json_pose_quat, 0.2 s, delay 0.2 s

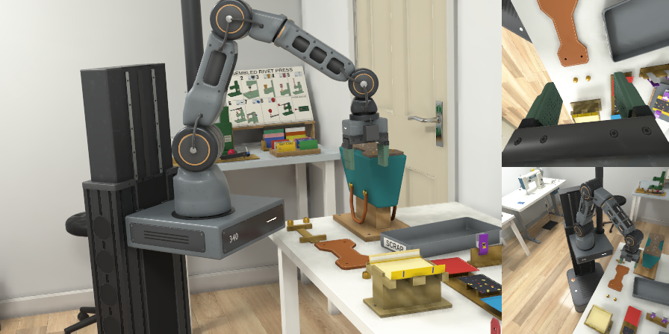R 423 172 232, 1 0 -100, 70 72 1, 73. Base. Camera 1114 -1377 543, -54 82 -18, 84 54 -6
{"arm": {"position": [0.423, 0.172, 0.232], "rotation": [0.008, 0.376, 0.927, 0.001], "gripper": 0.073}, "base": [0.000, 0.000, 0.000]}

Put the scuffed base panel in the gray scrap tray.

{"arm": {"position": [0.386, 0.269, 0.291], "rotation": [0.004, 0.377, 0.926, 0.003]}}
